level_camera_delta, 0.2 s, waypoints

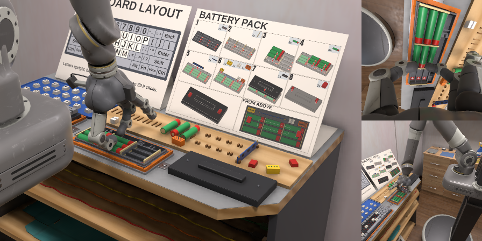R -138 546 1033, 10 98 17, 45 -19 87, 15, tips 0 -20 158, 30 112 168, 0 18 160, -30 110 168. Base. Camera 589, 1 43 90, 100 -2 0

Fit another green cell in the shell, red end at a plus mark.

R527496513501474500501t500500500i500508494m500499500r500513490 B500500500
